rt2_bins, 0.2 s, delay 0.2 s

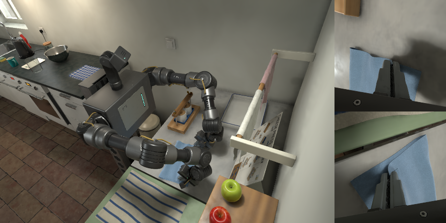R 464 -124 24, -61 0 -79, -79 0 61, 3. L 440 117 24, -61 0 -79, 79 0 -61, 3. Base. Camera 829 -580 1026, -47 58 -66, 84 52 -14

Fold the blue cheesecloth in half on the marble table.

0 128 128 128 128 128 128 243 128 128 128 128 128 128 242 128 128 128
